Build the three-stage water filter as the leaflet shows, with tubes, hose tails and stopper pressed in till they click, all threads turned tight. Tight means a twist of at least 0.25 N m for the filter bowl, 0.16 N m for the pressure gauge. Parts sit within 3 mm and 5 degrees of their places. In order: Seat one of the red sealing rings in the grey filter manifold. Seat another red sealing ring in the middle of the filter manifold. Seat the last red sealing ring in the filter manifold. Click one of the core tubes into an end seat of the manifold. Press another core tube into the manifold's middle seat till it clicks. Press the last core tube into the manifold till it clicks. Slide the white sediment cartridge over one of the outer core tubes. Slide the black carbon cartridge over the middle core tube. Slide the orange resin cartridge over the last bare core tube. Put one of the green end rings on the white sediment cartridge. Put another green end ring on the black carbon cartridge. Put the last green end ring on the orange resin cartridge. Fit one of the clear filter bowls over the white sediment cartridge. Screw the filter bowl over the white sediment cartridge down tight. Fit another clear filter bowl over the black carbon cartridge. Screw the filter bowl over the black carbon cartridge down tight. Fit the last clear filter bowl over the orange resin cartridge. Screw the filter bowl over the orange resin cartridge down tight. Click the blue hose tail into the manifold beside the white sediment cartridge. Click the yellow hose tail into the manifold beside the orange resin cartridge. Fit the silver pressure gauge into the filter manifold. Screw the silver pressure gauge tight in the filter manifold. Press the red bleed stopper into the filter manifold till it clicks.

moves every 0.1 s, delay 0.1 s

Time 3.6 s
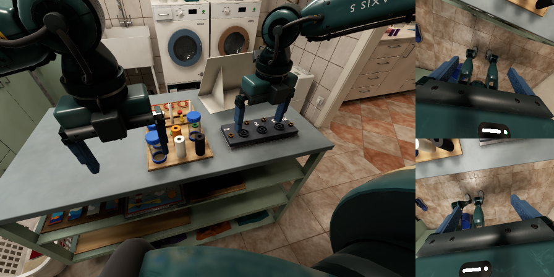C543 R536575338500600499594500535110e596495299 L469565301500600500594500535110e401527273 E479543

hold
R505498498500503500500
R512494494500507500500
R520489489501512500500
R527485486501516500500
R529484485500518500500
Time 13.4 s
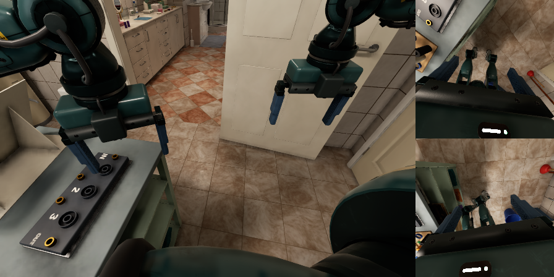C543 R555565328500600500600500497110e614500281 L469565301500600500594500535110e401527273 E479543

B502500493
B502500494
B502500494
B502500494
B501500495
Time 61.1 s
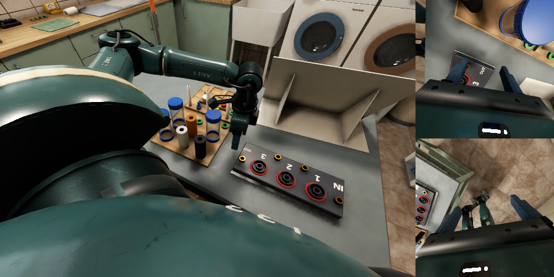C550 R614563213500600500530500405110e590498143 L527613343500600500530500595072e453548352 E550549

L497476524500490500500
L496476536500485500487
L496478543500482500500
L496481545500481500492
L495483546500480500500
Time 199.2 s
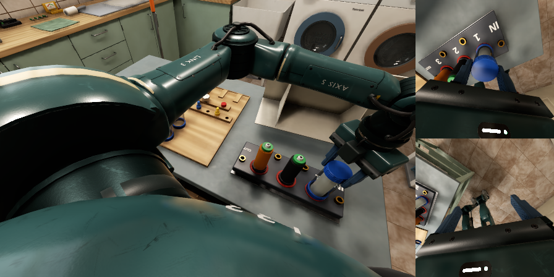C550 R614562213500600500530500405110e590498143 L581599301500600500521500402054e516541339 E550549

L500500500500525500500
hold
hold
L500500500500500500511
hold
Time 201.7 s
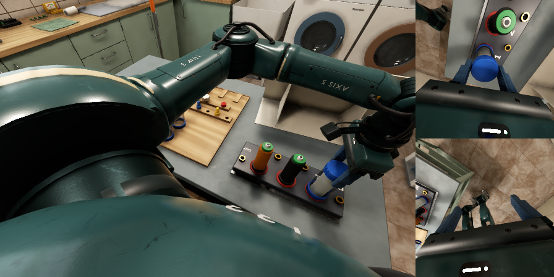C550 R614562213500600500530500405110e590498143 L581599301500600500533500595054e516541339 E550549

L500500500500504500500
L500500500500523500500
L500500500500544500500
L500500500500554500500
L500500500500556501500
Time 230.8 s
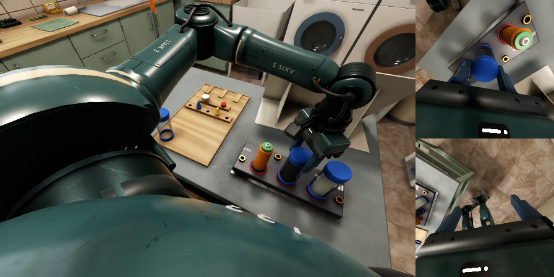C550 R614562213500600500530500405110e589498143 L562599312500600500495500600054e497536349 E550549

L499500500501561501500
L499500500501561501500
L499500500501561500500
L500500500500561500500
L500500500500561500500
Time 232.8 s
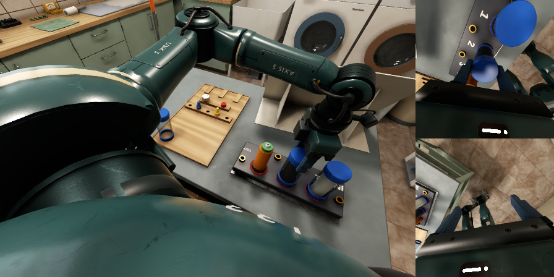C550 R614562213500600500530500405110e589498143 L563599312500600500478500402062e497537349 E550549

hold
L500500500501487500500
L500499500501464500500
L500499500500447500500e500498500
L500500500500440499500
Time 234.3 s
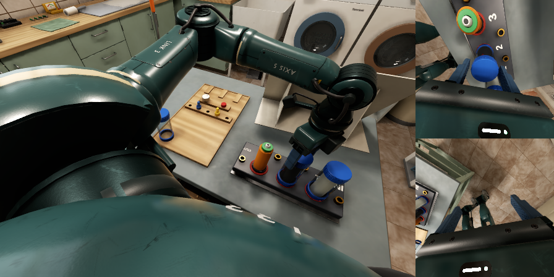C550 R614562213500600500530500405110e590498143 L562599312500600500575500566065e497536349 E550549

L500500500500452500484e500498500
L500500500500475499500
hold
L500500500500500500500
hold
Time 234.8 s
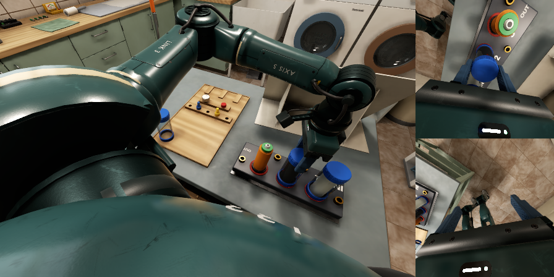C550 R614563213500600500530500405110e590498143 L562600312500600500530500595053e497536349 E550549

hold
L500500500500512500500
L500500500500534500500
L500500500500551501500
L500500500500556501500
L500500499500557501500
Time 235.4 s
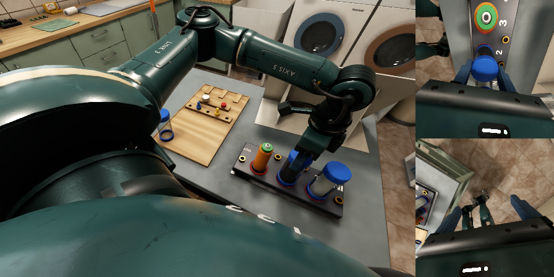C550 R614563213500600500530500405110e590498143 L563600312500600501573500568053e497537349 E550549

L500500499499557501500e500499500
L500500499499557501500
L500500499499557501500
L499500499500557501500
L499500499500557501500
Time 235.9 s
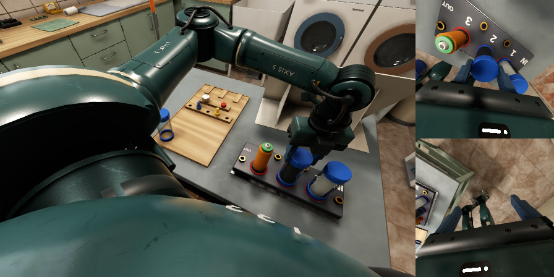C550 R614562213500600500530500405110e590498143 L563600312501600501593499463053e497537349 E550549

L499500499500549501500
L499500499500533501500e502498499
L499500500500521501500
L499500500500517501500
L499500500500517501500
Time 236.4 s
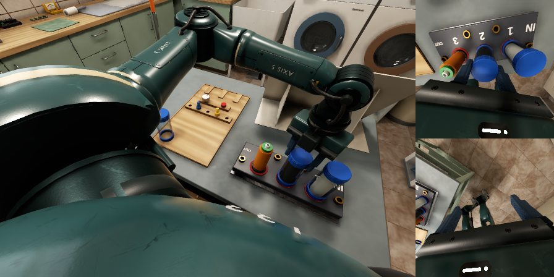C550 R614562213500600500530500405110e590498143 L563600312501600500560499420054e497537349 E550549

L500500500501518501500
L500500500501515501500
L500500500500509500500
hold
hold
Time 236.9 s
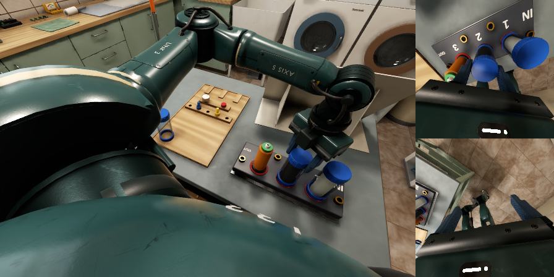C550 R614562213500600500530500405110e590498143 L563600312500600500542500409054e497537349 E550549

L500500500500501500515
hold
hold
hold
hold
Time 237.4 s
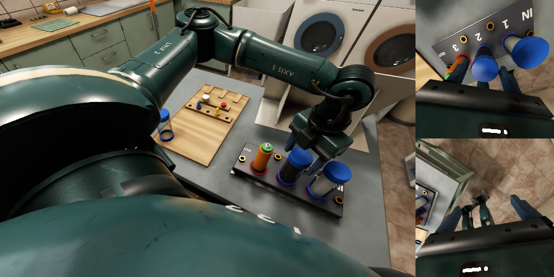C550 R614562213500600500530500405110e590498143 L563600312500600500542500409069e497537349 E550549

hold
L500491500
L498481500
L492472504500498500500
L483469508500495500500
L470475516500489500500
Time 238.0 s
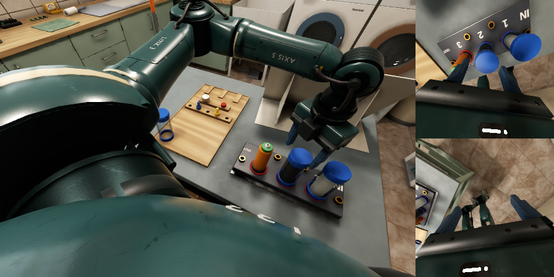C550 R614562213500600500530500405110e590498143 L560591313500600500543500410069e495534349 E550549

L457485522500485501500
L450495525500483501500e445496508
L448500526500482500500
L449503525500482500500
L449504525500483500503
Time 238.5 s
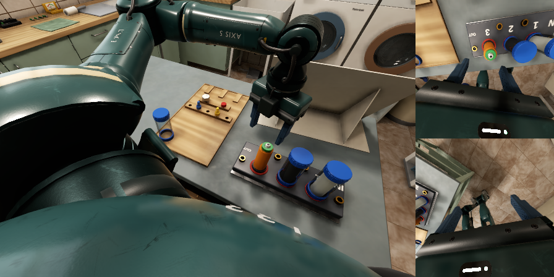C550 R614562213500600500530500405110e589498143 L537585325501600500567500426069e470531353 E550549

L449504525500483501500
L449504526500483501500
L449504526500483501500
L448504525500482500500
L448504525500482500500
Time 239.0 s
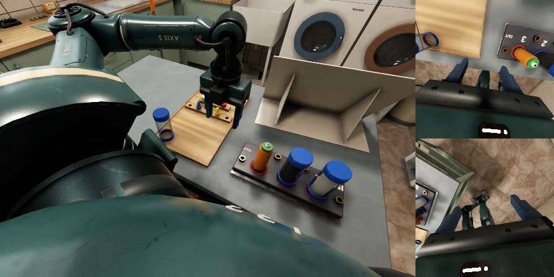C550 R614562213500600500530500405110e590498143 L508588340501600500588500453072e432538344 E550549

L448504525500483501500
L449504525500483501500
L449503526500482501503e463510465
L449504526500482501500e469511467
L450506525500483500500e475510469
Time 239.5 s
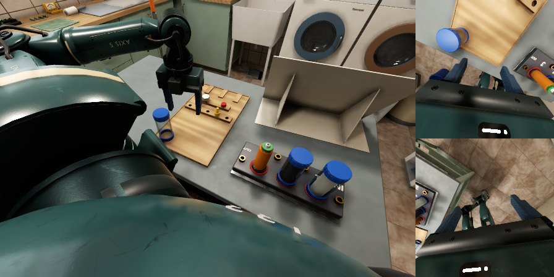C550 R614562213500600500530500405110e590498143 L481590353500600500599500483075e411543327 E550549

L455510522500485500500e479507472
L462513518501487501500
L476515512501492501500
L488515507500496500500
L496509503
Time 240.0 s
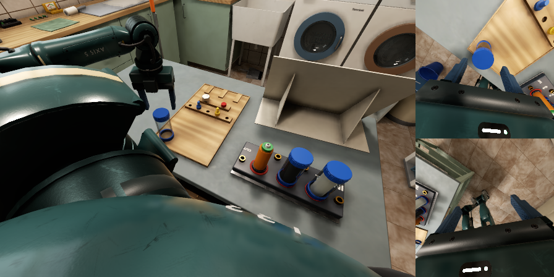C550 R614562213500600500530500405110e590498143 L465595361500600500600500502075e404545317 E550549

hold
hold
hold
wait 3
L500507499
L499513499
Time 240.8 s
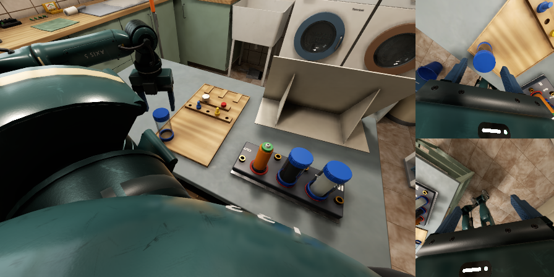C550 R614562213500600500530500405110e590498143 L464597362500600500600500503075e403545317 E550549

L499517499
L500516500
L500514500
L500510500
L500505500
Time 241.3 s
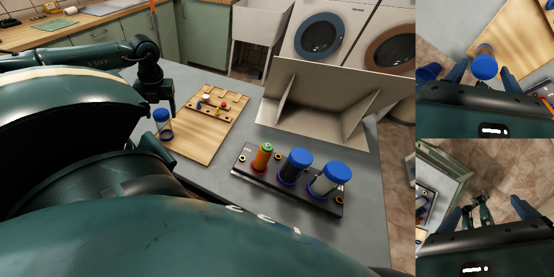C550 R614562213500600500530500405110e589498143 L464605361500600500600500503075e403544317 E550549

hold
hold
L500500500500500500471
hold
hold
hold
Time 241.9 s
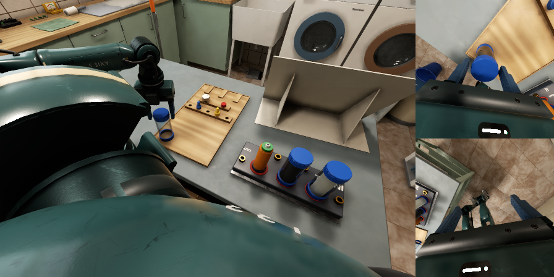C550 R614562213500600500530500405110e590498143 L464606361500600500600500503058e403544317 E550549

hold
hold
L500500500500500500491
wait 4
L501490500500499500500e500503500
L504480499500496500500e501504501
L513470496500485500500e506503508
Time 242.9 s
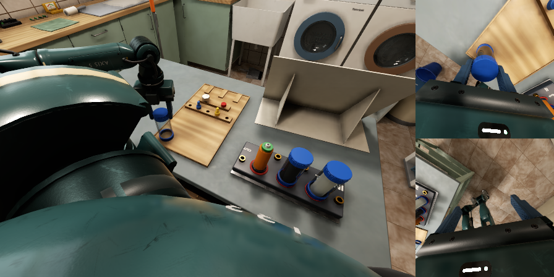C550 R614562213500600500530500405110e589498143 L464604361500600500600500503053e403544317 E550549

L524466494500473501500
L532471493500465501500
L535478492501461500500
L536484492501459500500
L535486491500458499500
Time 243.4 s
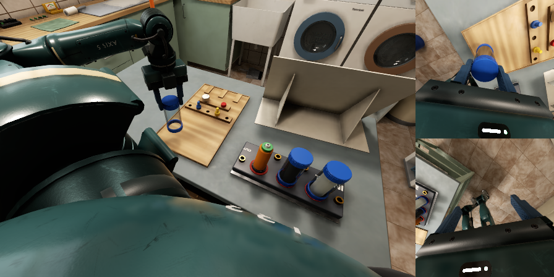C550 R614562213500600500530500405110e589498143 L476590358499600501587500549053e409543325 E550549

L535487490500458499500
L535488489500459500500
L535487488500458500500
L534487487500458499500
L533487486501458499500
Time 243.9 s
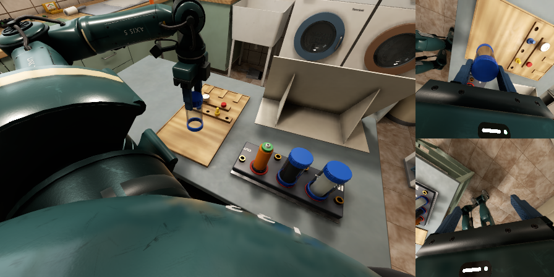C550 R614562213500600500530500405110e589498143 L497582352500600500523500597053e425539340 E550549

L533487486500459500500
L533487485500459500500e531487516
L532487484500458500500
L531486483501458499500
L531487482500458499500
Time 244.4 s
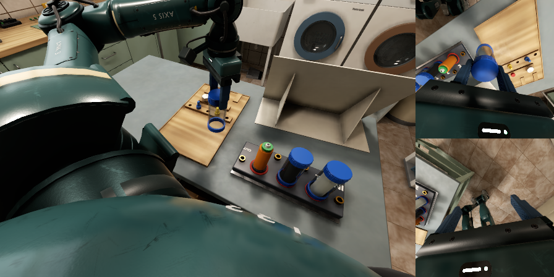C550 R614562213500600500530500405110e589498143 L512576345499600500457499591053e438533347 E550549

L531487481500459500500
L531487481500459500500
L531487480500458500500
L530487479500458499500e534484503
L530487478500458499500e534483501
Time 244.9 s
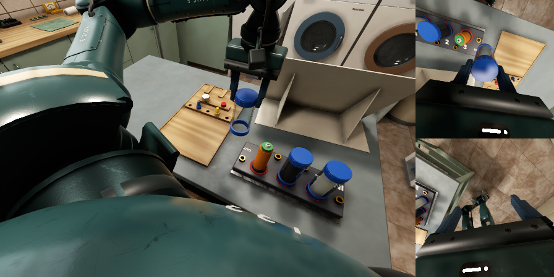C550 R614562213500600500530500405110e589498143 L528569335499600500407499538053e456527352 E550549

L529488478501459500500e534482499
L527492479500462500500e533484497
L523498482500467500500
L514506488500478499500
L506511495500489499500
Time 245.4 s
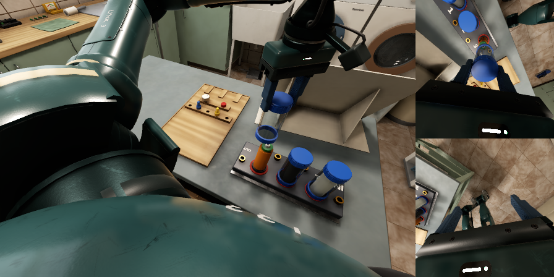C550 R614562213500600500530500405110e589498143 L543565323499600500406499466053e474519351 E550549

L502509499
hold
hold
hold
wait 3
L499506500
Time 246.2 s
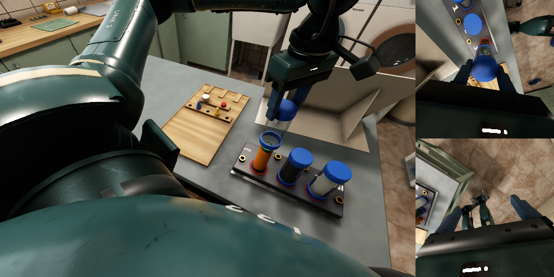C550 R614562213500600500530500405110e590498143 L544568322500600500408500461053e475520351 E550549

L499512500
L499515500
L500515501
L500516501
L500517500
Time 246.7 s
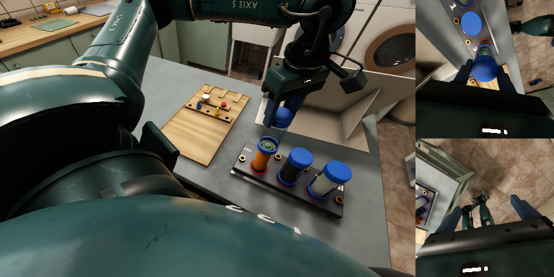C550 R614562213500600500530500405110e590498143 L544575323500600500408500461053e474522352 E550549

L500522500
L500527500
L499532500
L500532500
L500526500
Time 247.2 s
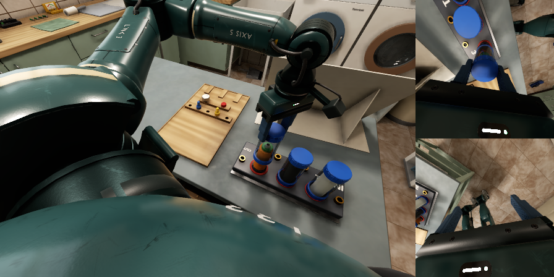C550 R614562213500600500530500405110e590498143 L544590323500600500408500460053e475529353 E550549

L500518500
L500509500
L500503500
hold
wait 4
L500503499
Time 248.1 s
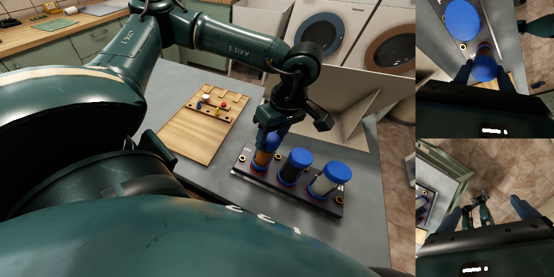C550 R614562213500600500530500405110e589498143 L544595323500600500408500461053e475532353 E550549

L500507498e504499499
L500508498
L500506500
hold
hold
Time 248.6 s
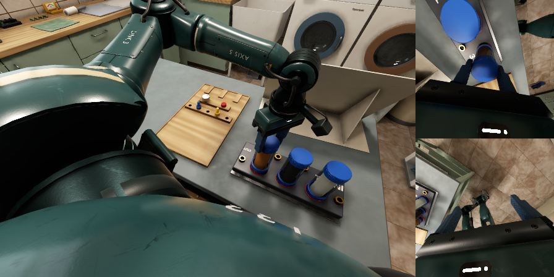C550 R614562213500600500530500405110e590498143 L544597322500600500408500461053e476532353 E550549

hold
L500502500500523501500
L500502500500546501500
L500502500500557501500
L500502500500558501500e501502500
L500502500500558501500
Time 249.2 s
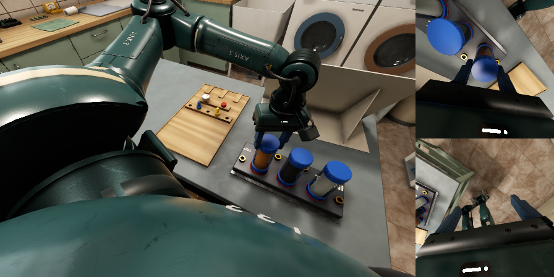C550 R614562213500600500530500405110e590498143 L544597322500600500401500511053e476533353 E550549

L500502500500558501500
L500502500500558501500e501500500
L500502500500559501500
L500502500500559501500
L500502500500559501500e501499500
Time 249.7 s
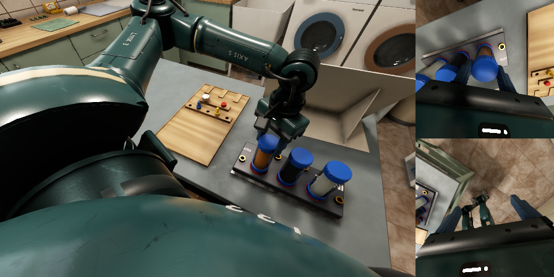C550 R614562213500600500530500405110e590498143 L544598322501600500459500591053e476533354 E550549

L500502500500559501500
L500502500501558501500
L500502500501558501500
L500502500501559501500
L500502500500559501500e501499500
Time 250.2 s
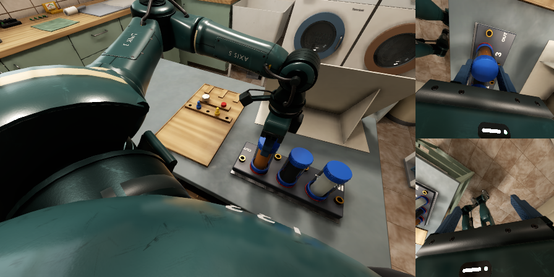C550 R614562213500600500530500405110e590498143 L544598322500600500558500582053e476534353 E550549

L500502500500559501500
L500502500500558501500
L500502500500558501500
L500502500500558501500e501499500
L500502500500558501500
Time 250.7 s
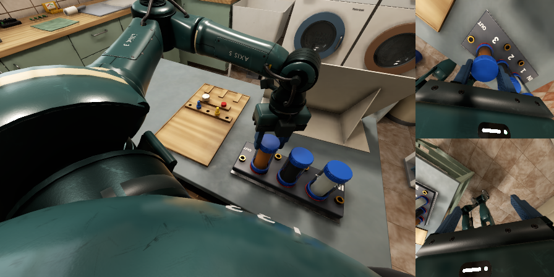C550 R614562213500600500530500405110e590498143 L544597322500600500598500481053e476533354 E550549

L500502500500559501500
L500502500500559501500
L500502500500558501500
L500502500500558501500e502500500
L500502500500558501500
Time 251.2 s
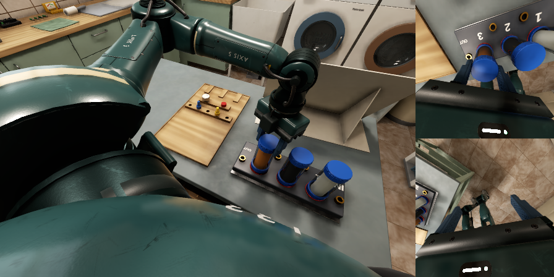C550 R614562213500600500530500405110e590497143 L544597322501600500534500406053e476534354 E550549

L500502500501555501500
L500502500501535501500
L500502500501514501500
hold
hold
